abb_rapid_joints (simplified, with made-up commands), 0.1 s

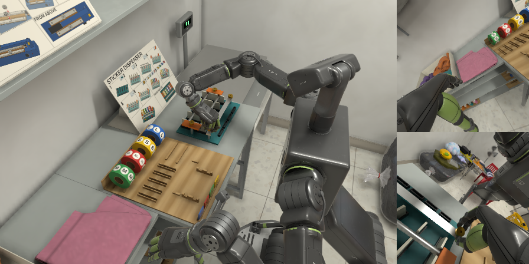R joints 94 36 -103 82 121 -107 -133, 420 -217 857, 0 -1 -100, -100 1 0, 17, tips 15 29 125, 25 62 127, 7 61 125, -10 43 58, -22 41 52. L joints 140 107 -99 125 -91 95 -161, 311 440 1019, -1 0 -100, -100 0 1, 96, tips 15 12 123, 21 -106 124, 4 -106 125, -13 -107 122, -28 -104 102. Torso joints 328. Base. Camera 147 783 1792, 23 -70 -68, -95 -31 0
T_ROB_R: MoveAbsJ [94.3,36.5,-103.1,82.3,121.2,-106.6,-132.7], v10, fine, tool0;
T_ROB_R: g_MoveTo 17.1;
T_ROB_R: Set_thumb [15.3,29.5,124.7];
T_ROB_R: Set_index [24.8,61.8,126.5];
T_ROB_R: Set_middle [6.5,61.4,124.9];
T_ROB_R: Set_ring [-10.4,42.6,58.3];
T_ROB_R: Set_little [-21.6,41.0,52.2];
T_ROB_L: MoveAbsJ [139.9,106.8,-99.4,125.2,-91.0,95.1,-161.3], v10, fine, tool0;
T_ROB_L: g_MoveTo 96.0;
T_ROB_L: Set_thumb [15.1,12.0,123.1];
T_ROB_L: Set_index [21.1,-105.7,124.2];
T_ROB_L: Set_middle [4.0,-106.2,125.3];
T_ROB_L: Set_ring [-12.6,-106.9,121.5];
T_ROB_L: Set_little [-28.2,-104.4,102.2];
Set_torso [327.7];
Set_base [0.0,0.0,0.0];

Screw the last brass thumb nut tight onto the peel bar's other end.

T_ROB_R: MoveAbsJ [93.7,36.4,-103.1,82.1,120.7,-106.1,-132.9], v30, fine, tool0;
T_ROB_R: g_MoveTo 1.7;
T_ROB_R: Set_thumb [17.0,38.0,122.6];
T_ROB_R: Set_index [22.9,54.3,124.0];
T_ROB_R: Set_middle [6.1,59.2,124.2];
T_ROB_R: Set_ring [-10.5,42.6,58.5];
T_ROB_R: Set_little [-21.1,41.0,51.7];
